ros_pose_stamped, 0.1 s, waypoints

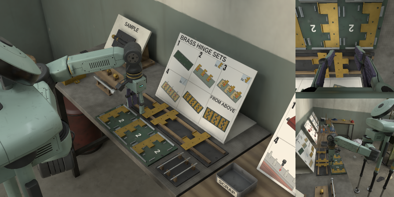R 661 151 63, 0 0 -100, 3 100 0, 57. Camera -57 -908 1025, 48 65 -59, 78 -62 -5
pose: {position: {x: 0.6614, y: 0.1509, z: 0.0631}, orientation: {x: -0.016, y: -1.000, z: -0.001, w: 0.002}}
gripper: {position: 0.0574}

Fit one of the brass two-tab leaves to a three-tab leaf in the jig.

pose: {position: {x: 0.7349, y: 0.0657, z: 0.0612}, orientation: {x: -0.010, y: -1.000, z: -0.001, w: -0.002}}
